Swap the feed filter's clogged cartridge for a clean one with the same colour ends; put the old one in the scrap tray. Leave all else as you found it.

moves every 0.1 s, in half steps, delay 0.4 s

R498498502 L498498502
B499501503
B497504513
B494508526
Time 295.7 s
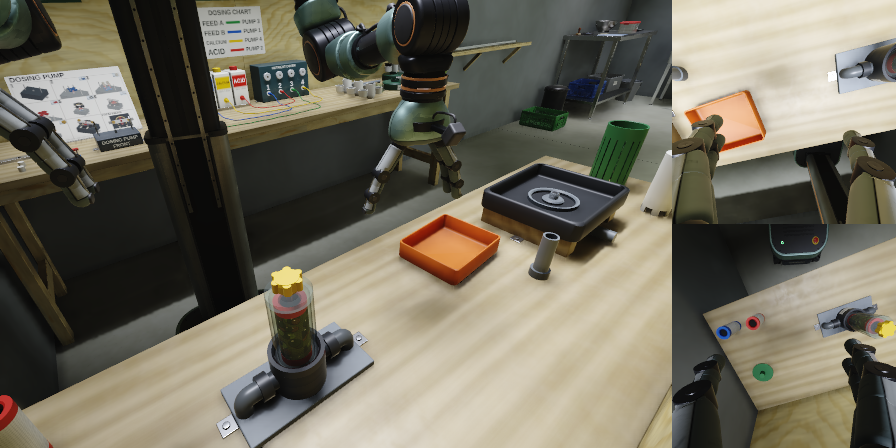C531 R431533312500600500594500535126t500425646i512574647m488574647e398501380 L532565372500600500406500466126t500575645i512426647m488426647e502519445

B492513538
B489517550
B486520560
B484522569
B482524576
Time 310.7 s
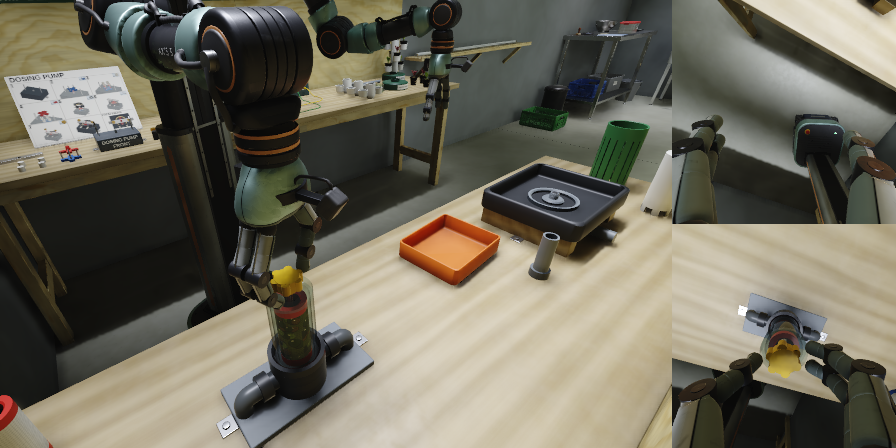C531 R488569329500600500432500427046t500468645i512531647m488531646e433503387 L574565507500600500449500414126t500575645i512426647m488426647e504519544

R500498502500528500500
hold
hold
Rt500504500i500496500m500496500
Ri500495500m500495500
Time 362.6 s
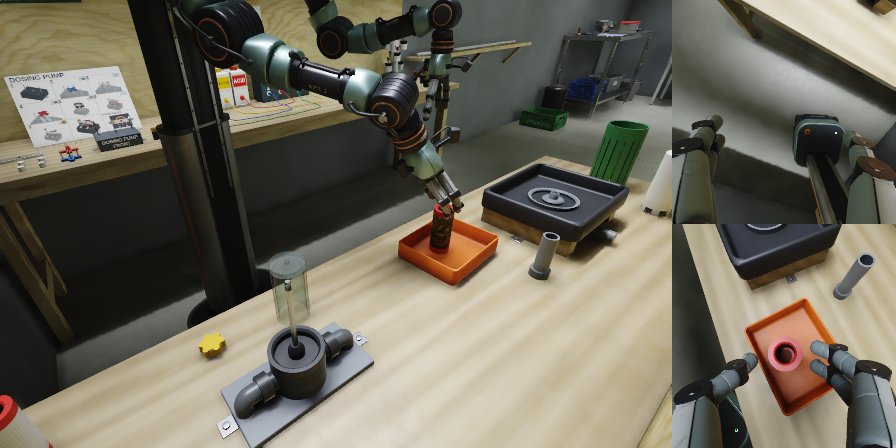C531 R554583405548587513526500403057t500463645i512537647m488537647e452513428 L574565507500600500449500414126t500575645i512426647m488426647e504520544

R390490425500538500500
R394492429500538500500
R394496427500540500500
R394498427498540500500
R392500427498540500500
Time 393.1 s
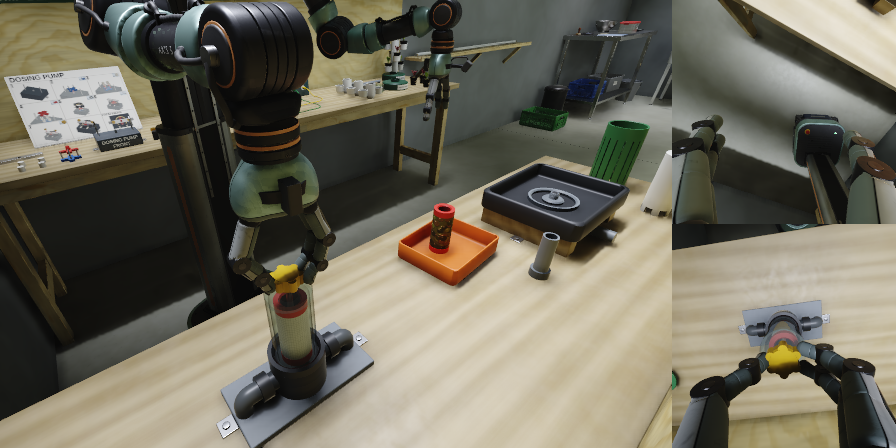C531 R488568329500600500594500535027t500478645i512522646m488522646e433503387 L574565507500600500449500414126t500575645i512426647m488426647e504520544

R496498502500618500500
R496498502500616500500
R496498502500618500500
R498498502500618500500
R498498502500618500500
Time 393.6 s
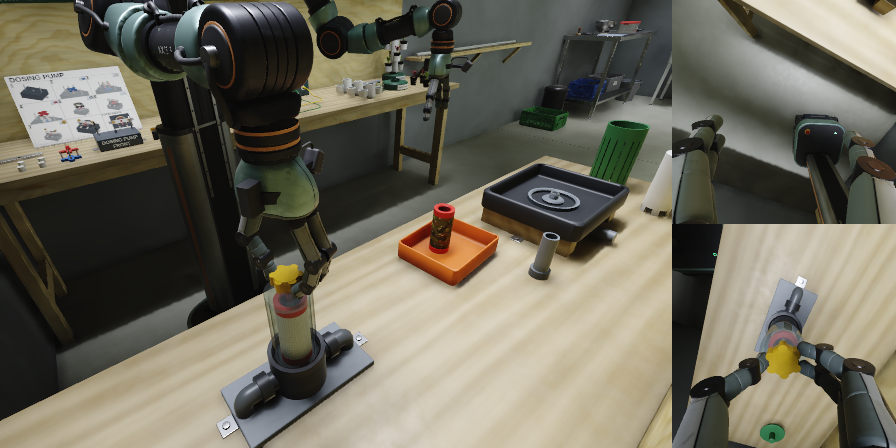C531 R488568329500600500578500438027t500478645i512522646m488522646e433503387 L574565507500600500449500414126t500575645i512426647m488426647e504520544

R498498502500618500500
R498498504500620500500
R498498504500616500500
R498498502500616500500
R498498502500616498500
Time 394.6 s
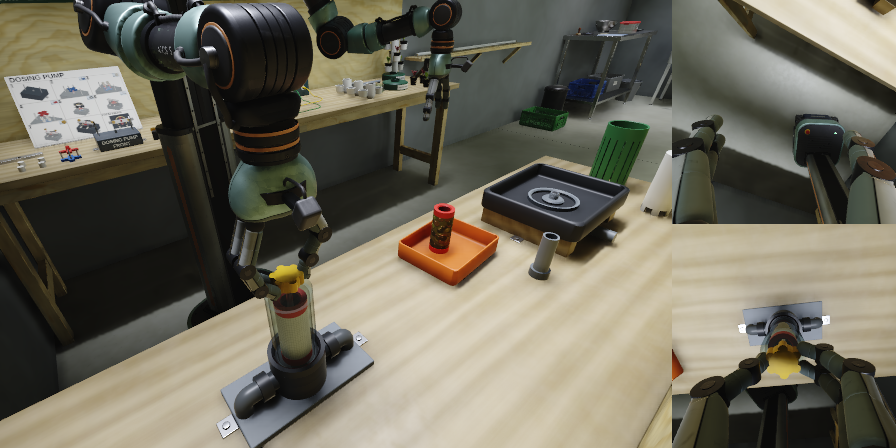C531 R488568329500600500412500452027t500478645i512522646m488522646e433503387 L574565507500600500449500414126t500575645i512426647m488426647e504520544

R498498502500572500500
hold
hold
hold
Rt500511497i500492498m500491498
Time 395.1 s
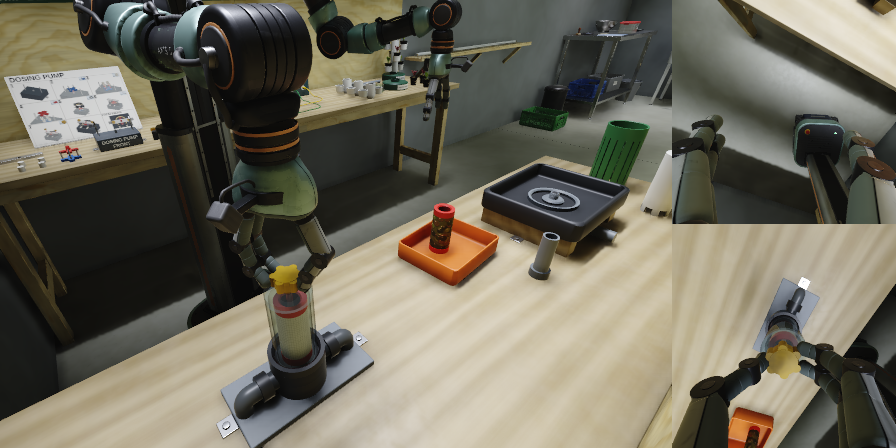C531 R488568329500600500413500550027t500478645i512522646m488522646e433503387 L574565507500600500449500414126t500575645i512426647m488426647e504520544

Rt500501500i500499500m500499500
Rt500499500i500501500m500501500
Rt500497500i500503500m500503500
Rt500497500i500504500m500504500
Rt500493500i500507500m500508500
Rt500493500
Rt500495500
Ri500502500m500502500
hold
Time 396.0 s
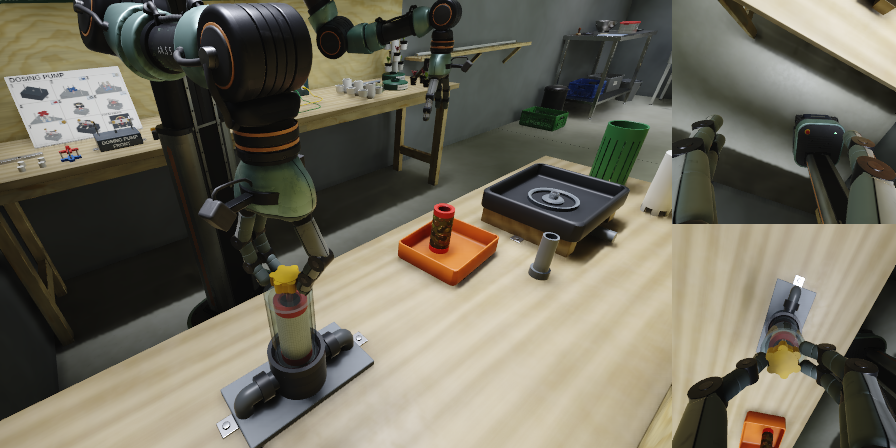C531 R488568329500600500414500551035t500474645i512526646m488526647e433503387 L574565507500600500449500414126t500575645i512426647m488426647e504520544

R498498502500478500500
R498498502500434500500
R500496502500400500500
R500496502500388500500
R498496502500386500500
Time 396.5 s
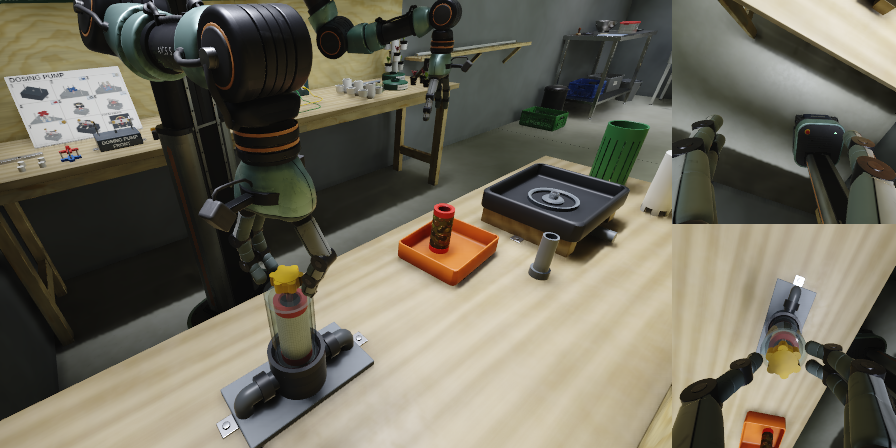C531 R488568329500600500414500550046t500468646i512531646m488531647e433503387 L574565507500600500449500414126t500575645i512426647m488426647e504520544

R498498502500386500500
R498498502500388498500
R498496502500386498500
R496496502500388500500
R498496502500384500500
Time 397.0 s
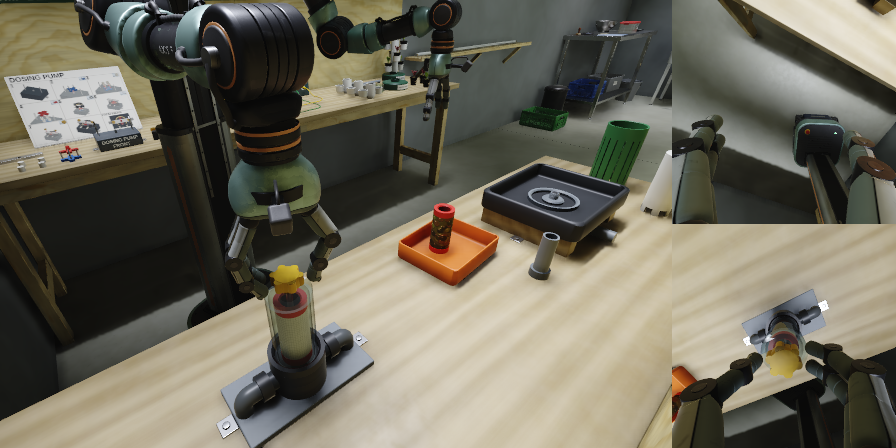C531 R488568329500600500406500465046t500468646i512531646m488531647e433503387 L574565507500600500449500414126t500575645i512426647m488426647e504520544

R498498502500386500500
R498498502500386500500
R498498502500386500500
R498496502500386498500
R498496502500388498500
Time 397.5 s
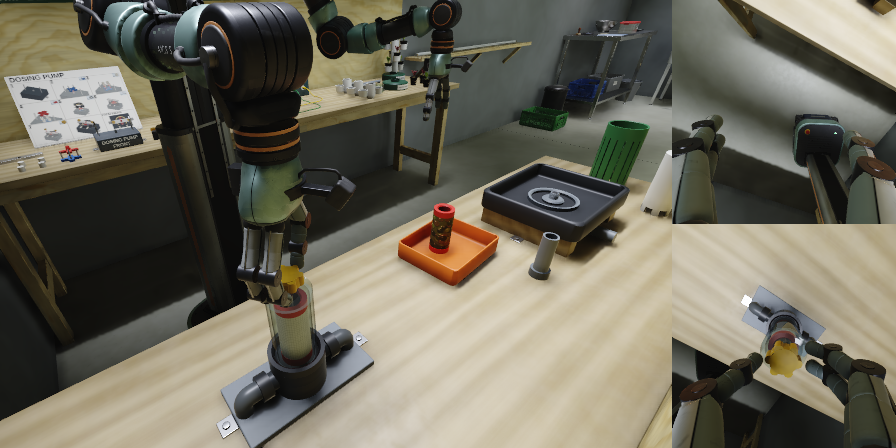C531 R488568329500600500489500401046t500468646i512531646m488531647e433503387 L574565507500600500449500414126t500575645i512426647m488426647e504520544

R496496502500386500500
R498496502500388500500
R498498502500388500500
R498498502500386500500
R498498502500384500500
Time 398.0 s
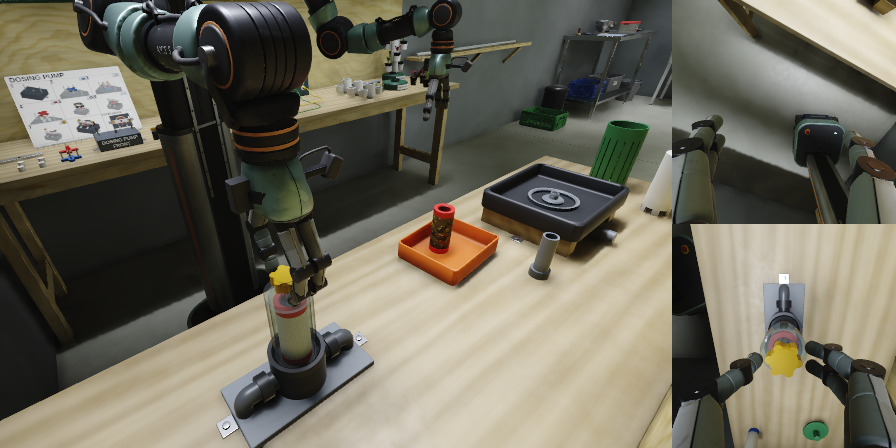C531 R488568329500600500579500438046t500468646i512531646m488531647e433503387 L574565507500600500449500414126t500575645i512426647m488426647e504520544

R498496502500384500500
R498496502500386500500
R498496504500386500500
R498498504500386500500
R498498502500388500500
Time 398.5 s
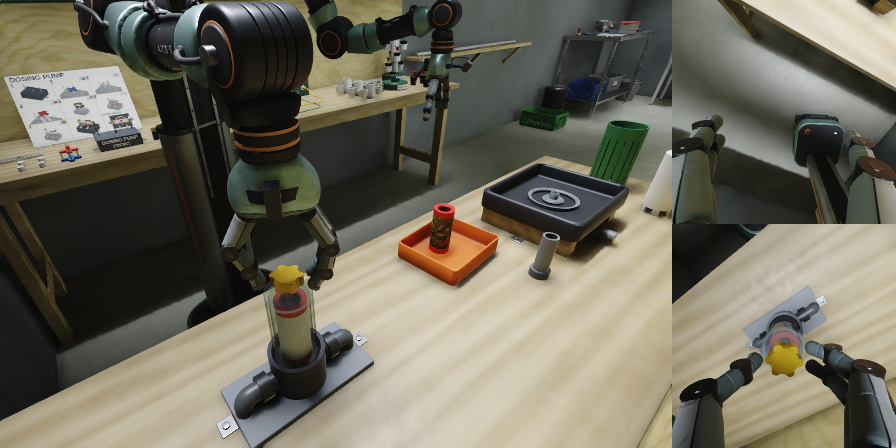C531 R488568329500600501594500533046t500468646i512531646m488531647e433503387 L574565507500600500449500414126t500575645i512426647m488426647e504520544

R498496502500388498500
R498496502500410498500
R498498502500454500500
hold
hold
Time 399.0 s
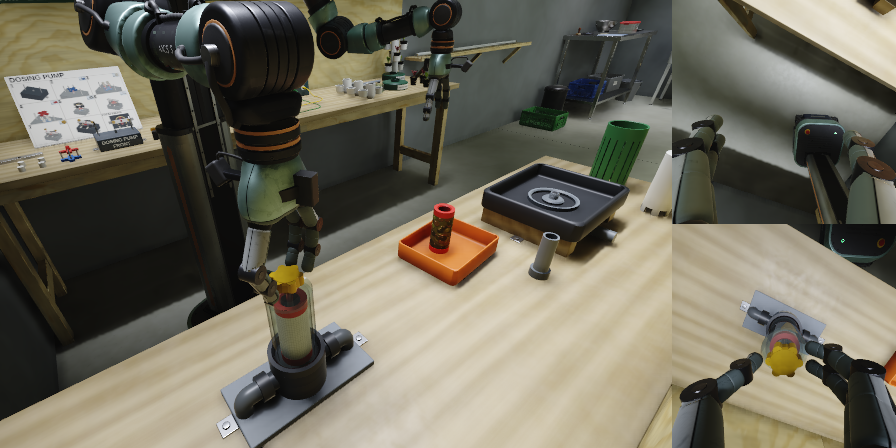C531 R488568329499600500532500595046t500468646i512531646m488531647e433503387 L574565507500600500449500414126t500575645i512426647m488426647e504520544

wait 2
Rt500505500i500495500m500495500
hold
Rt500505500m500495500
Rt500505500i500495500m500495500
Rt500505500i500496500m500495500
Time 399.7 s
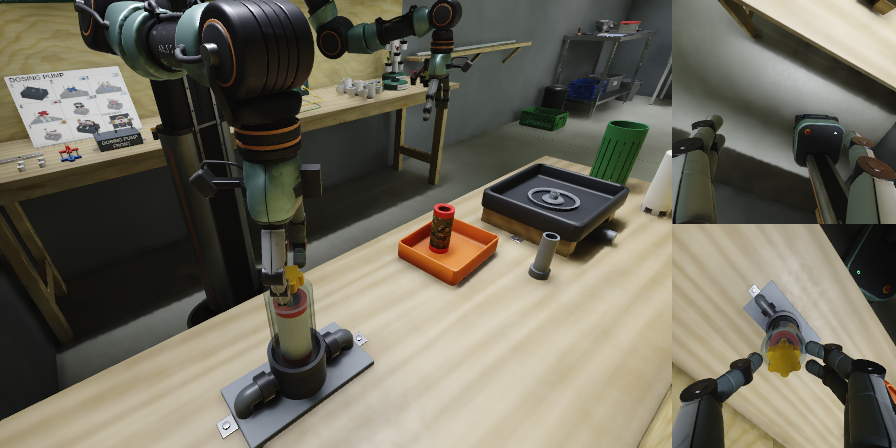C531 R488568329500600500502500600046t500468646i512531646m488531647e433503387 L574565507500600500449500414126t500575645i512426647m488426647e504520544

Rt500505500i500495500m500495500
Rt500505500i500500501m500495500
Rt500505498i500497499m500497499
Rt500512495i500490497m500491497
Rt500520492i500484495m500485495
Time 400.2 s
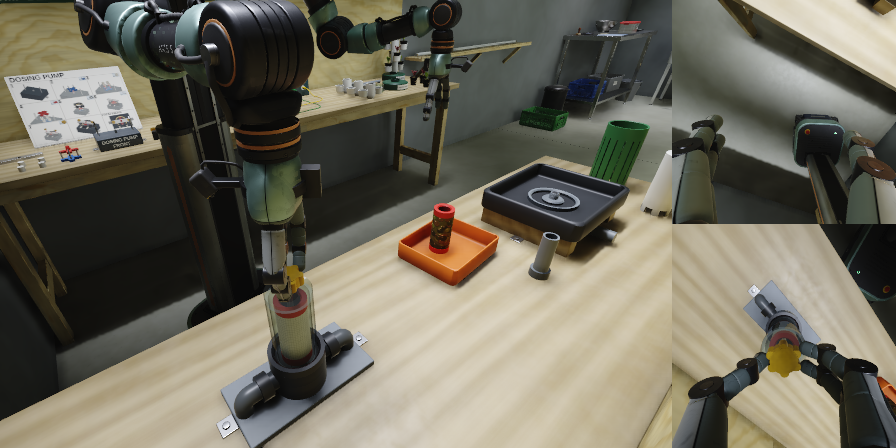C531 R488568329500600500502500600031t500476646i512524647m488524647e433503387 L574565507500600500449500414126t500575645i512426647m488426647e504520544

R498496502500524500500t500521491i500484494m500483494
R498496502500566500500i500483495
R498496502498600500500
R498496502498610500500
R498496502500614500500t500520492
R498496502500616500500
R498496502500616500500
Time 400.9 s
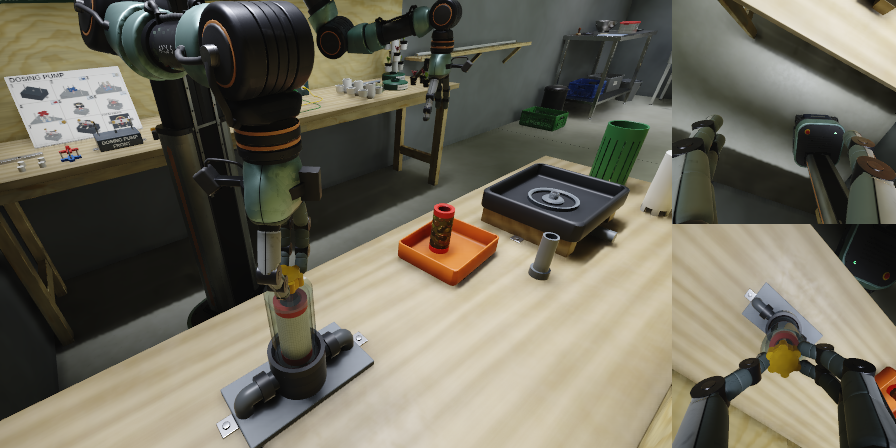C531 R488568329500600501523500597027t500478645i512522646m488523646e433503387 L574565507500600500449500414126t500575645i512426647m488426647e504520544

R498496502498614500500
R498496502500616500500
R498496502500614500500
R498496502500616500500
R498496502498616500500
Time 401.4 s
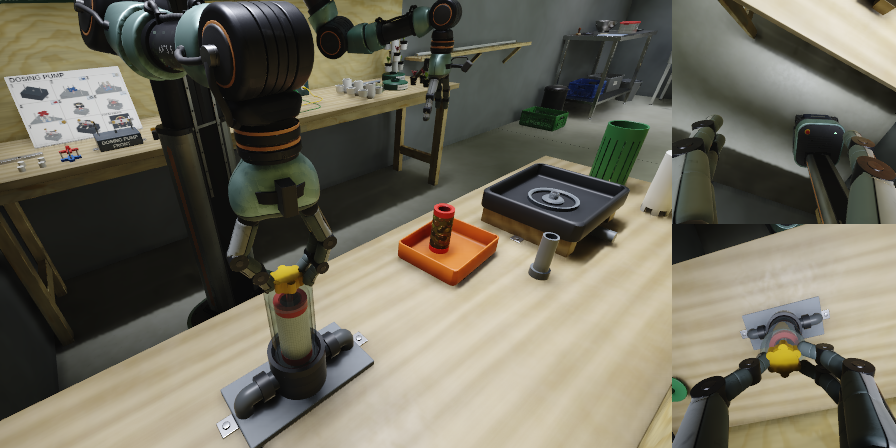C531 R488568329500600501594500535027t500478645i512522646m488523646e433503387 L574565507500600500449500414126t500575645i512426647m488426647e504520544

R498496502500612500500
R498496502500614500500
R498496502500614500500
R498496502500616500500
R498496502500616500500
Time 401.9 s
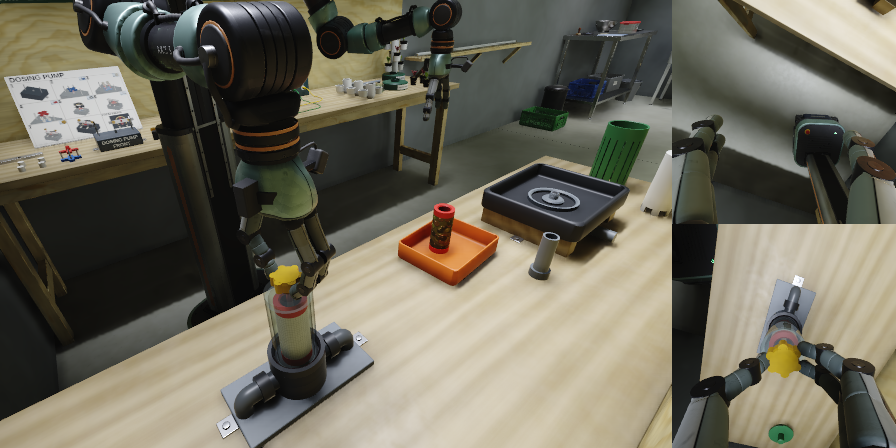C531 R488568329500600500573500431027t500478645i512522646m488522646e433503387 L574565507500600500449500414126t500575645i512426647m488426647e504520544

R498496502500616500500
R498496502500612500500
R498496502500614500500
R498496502500616500500
R498496502500614500500
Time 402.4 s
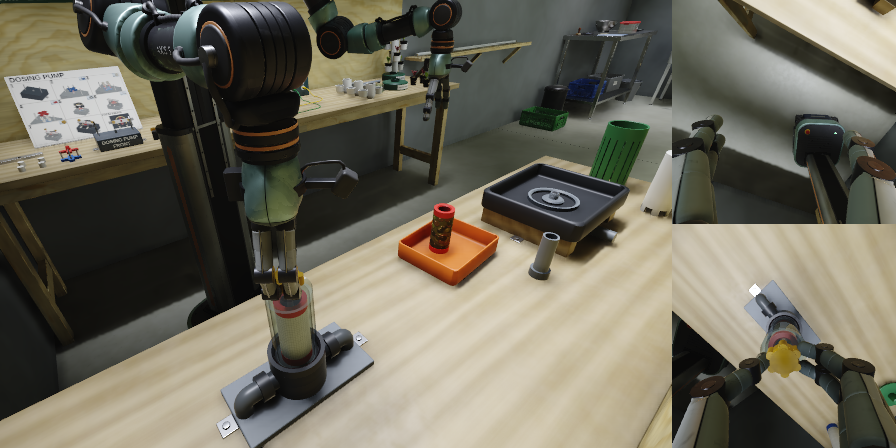C531 R488568329500600500480500402027t500478645i512522646m488522646e433503387 L574565507500600500449500414126t500575645i512426647m488426647e504520544

R498498502500614500500
R498498502500614500500
R498496502500612500500
R498496502500614500500
R498498502500590500500
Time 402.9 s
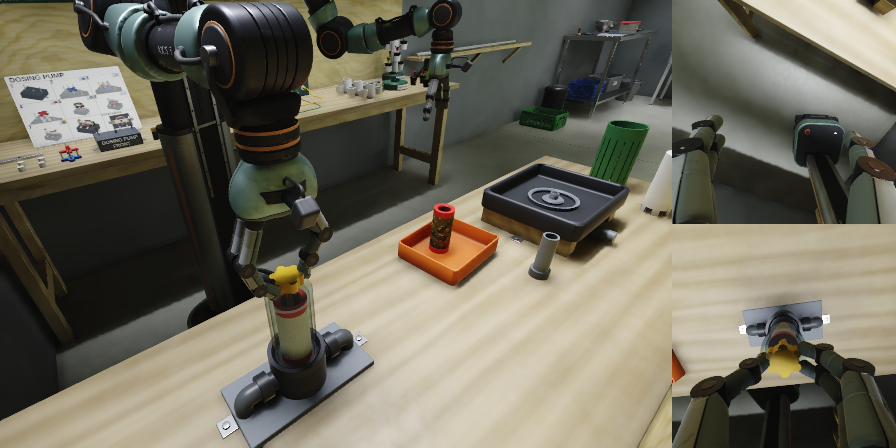C531 R488568329500600500411500455027t500478645i512522646m488523646e433503387 L574565507500600500449500414126t500575645i512426647m488426647e504520544

R498496502500546498500
R498496502500514498500
R498496502500502500500
hold
hold
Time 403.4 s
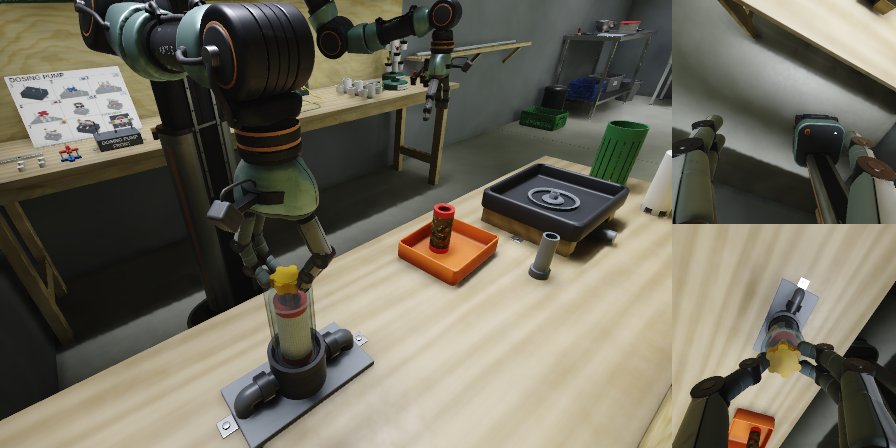C531 R488568329499600500413500550027t500478645i512522646m488523646e433503387 L574565507500600500449500414126t500575645i512426647m488426647e504520544

Rt500510497i500491498m500491498
Rt500499500i500499500m500499500
Rt500498500i500501500m500501500
R498498502t500498500i500503500m500503500
Rt500497500i500504500m500504500
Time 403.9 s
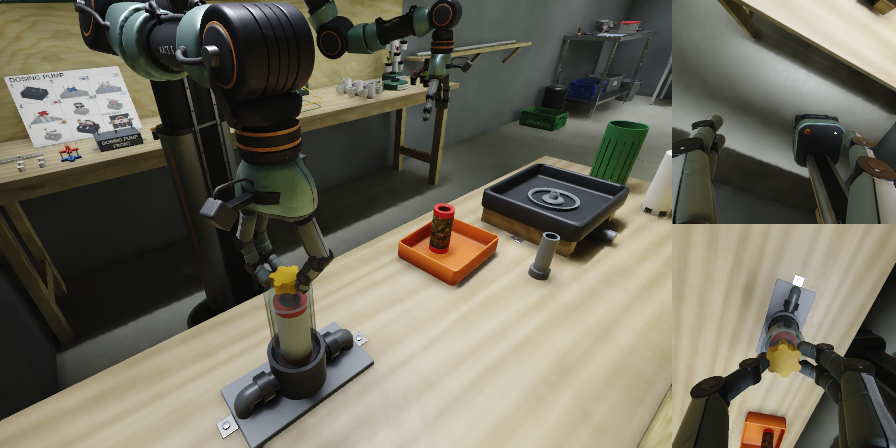C531 R488568329500600500414500552030t500476645i512523647m488523647e433503387 L574565507500600500449500414126t500575645i512426647m488426647e504520544

Rt500493500i500508500m500508500
Rt500493500i500506500m500506500
hold
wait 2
R498498502500476500500
R498498502500434500500
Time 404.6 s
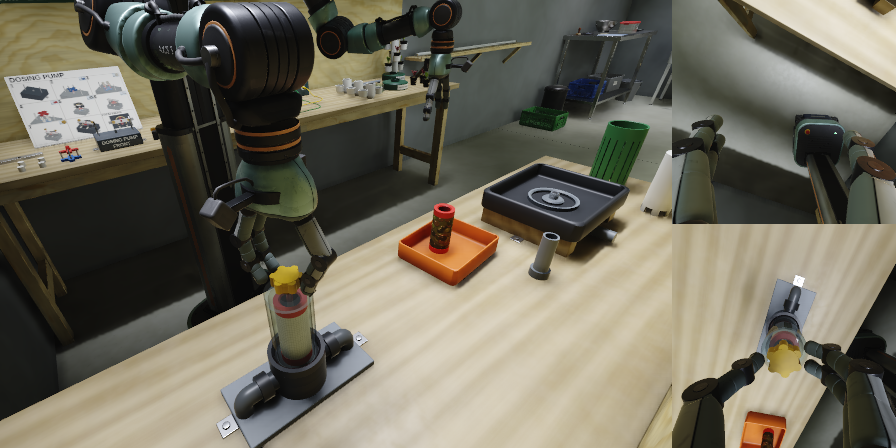C531 R488568329500600500414500552045t500469645i512531647m488531647e433503387 L574565507500600500449500414126t500575645i512426647m488426647e504520544

R498496502500400500500
R498496502500388498500
R498498502500386498500
R498498502500386500500
R498498502500386500500
R498498502500386500500
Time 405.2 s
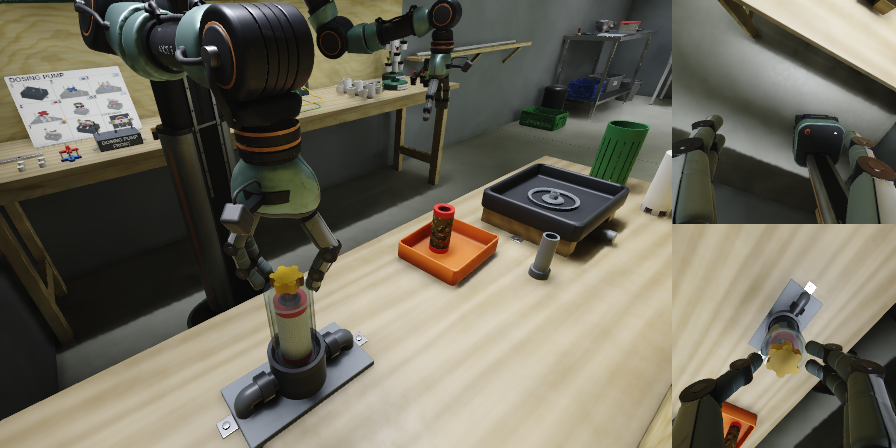C531 R488568329500600500400500505047t500468645i512531647m488531647e433503387 L574565507500600500449500414126t500575645i512426647m488426647e504520544

R498498502500386500500
R498498502500386500500
R498496502500384498500
R498498502500386498500
R496498502500384500500
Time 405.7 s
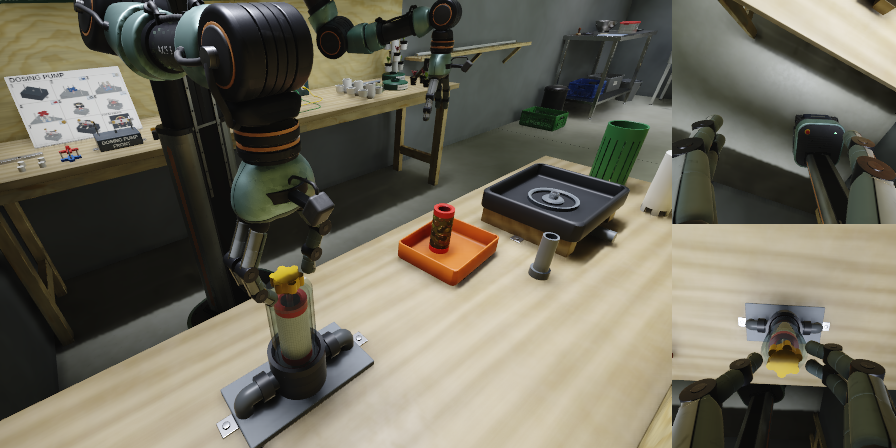C531 R488568329500600500434500425047t500468645i512531647m488531647e433503387 L574565507500600500449500414126t500575645i512426647m488426647e504520544

R498498502500386500500
R498496502500386500500
R498498502500384500500
R498498502500386500500
R498498502500384500500
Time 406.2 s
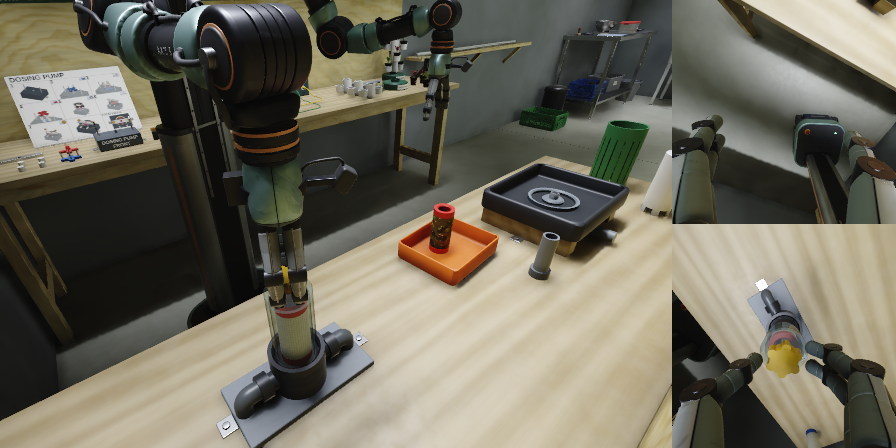C531 R488568329500600500529500404047t500468645i512531647m488531647e433503387 L574565507500600500449500414126t500575645i512426647m488426647e504520544

R498496502500384498500
R498498502500386500500
R498498502500386500500
R500498502500384500500
R498498502500386500500
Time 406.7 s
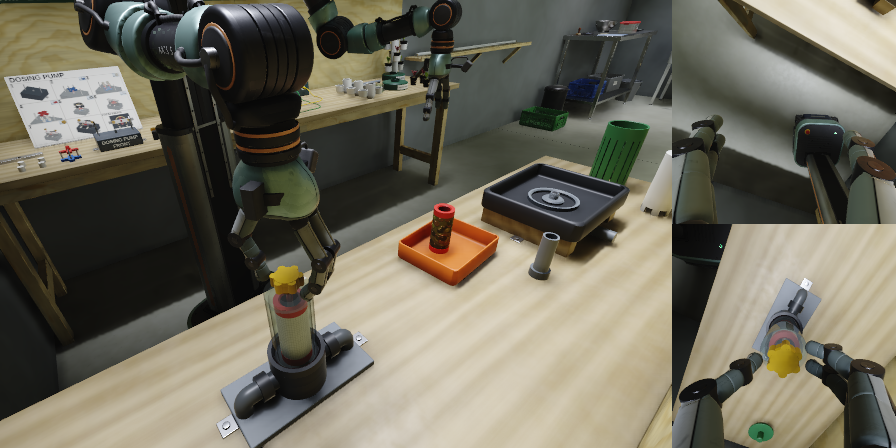C531 R488568329500600500599500483047t500468645i512531647m488531647e433503387 L574565507500600500449500414126t500575645i512426647m488426647e504520544

R498498502500386500500
R498498504500386500500
R498498504500384500500
R498498502500408500500
R498496502500454498500
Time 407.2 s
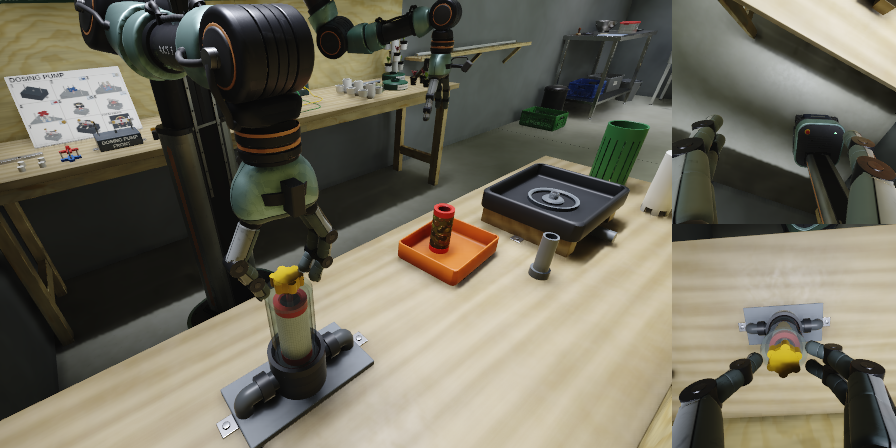C531 R488568329500600500574500567047t500468645i512531647m488531647e433503387 L574565507500600500449500414126t500575645i512426647m488426647e504520544

R498496502
R496498502500500500500
hold
hold
hold
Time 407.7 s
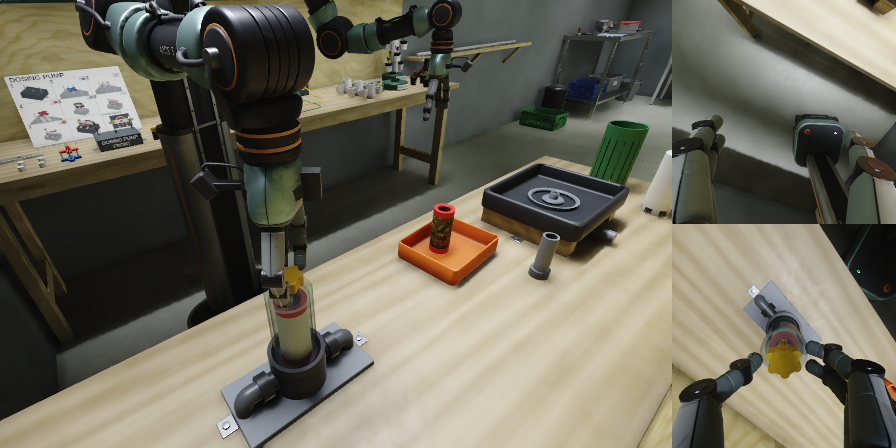C531 R488568329500600500502500600047t500468645i512531647m488531647e433503387 L574565507500600500449500414126t500575645i512426647m488426647e504520544

Rt500505500i500494500m500495500
hold
Rm500495500
Rt500505500i500494500m500495500
Ri500494500m500495500
Rt500504500i500494500m500495500
Rt500504501i500500499m500494500
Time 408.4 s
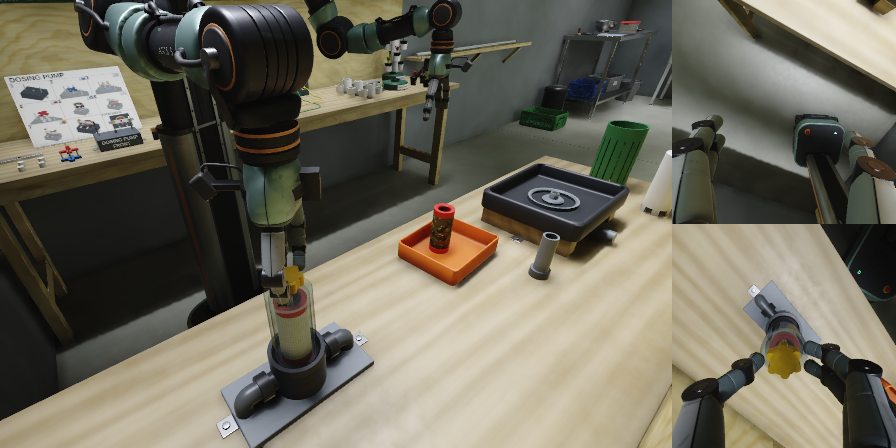C531 R488568329500600500502500600040t500471645i512528647m488528647e433503387 L574565507500600500449500414126t500575645i512426647m488426647e504520544

Rt500504499i500496499m500496499
Rt500512496i500489497m500491497
Rt500518493i500484495m500486495
R498498502500524500500t500514495i500487496m500488496
R498496502500566500500t500515495i500486496m500487496
R498496502500600500500
R498496500500612500500t500516494i500486496
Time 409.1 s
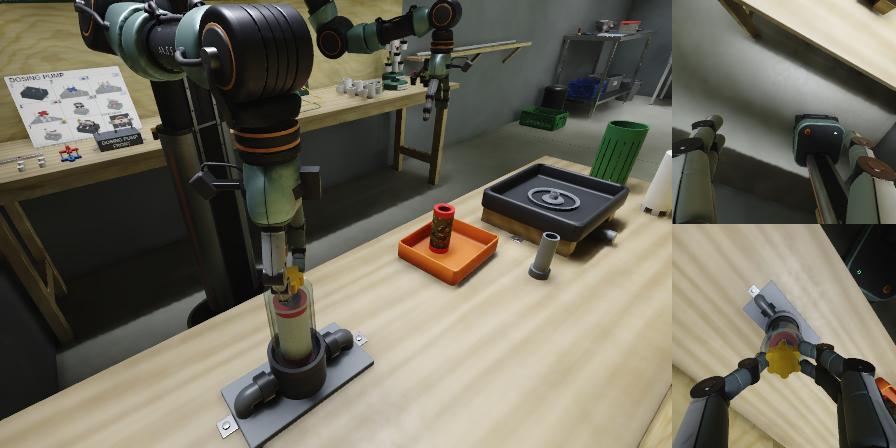C531 R488568329500600500502500600029t500476646i512523647m488523647e433503387 L574565507500600500449500414126t500575645i512426647m488426647e504520544

R498496500498614500500m500486496
R498496502498614500500t500517494i500485496
R498498502500616500500t500519493i500483495m500484495
R498498500500614500500t500520492i500482494
R496496500500612500500m500483494
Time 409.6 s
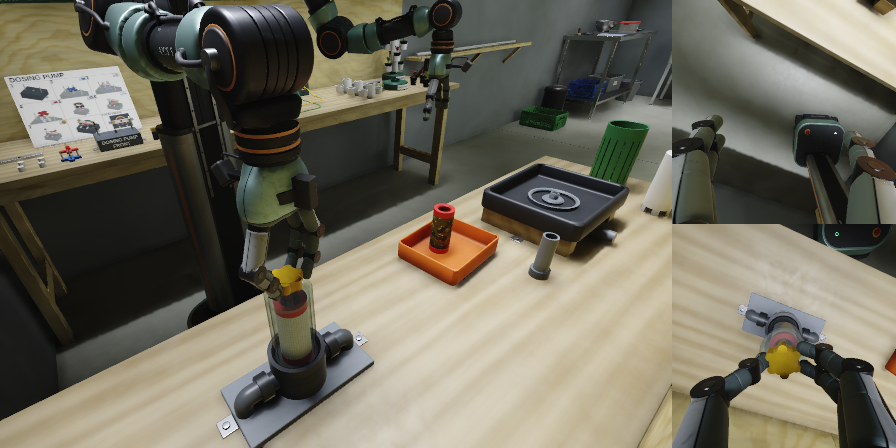C531 R488568329500600501558500582028t500477645i512522647m488522647e433503387 L574565507500600500449500414126t500575645i512426647m488426647e504520544

R496496502500612500500t500521492
R496498502500616500500
R496498502500616500500
R496496502500614500500
R496496502500614500500
